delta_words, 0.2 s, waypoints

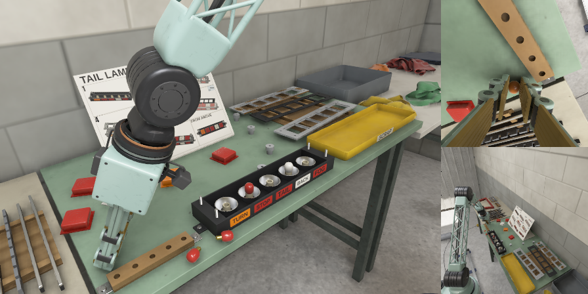R -227 417 401, -42 91 2, -5 0 -100, 20. Base. Camera 444, -2 46 89, 100 5 0

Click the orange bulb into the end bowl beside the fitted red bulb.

R right 1 up 8 tipaway 0 close 6 B500500500
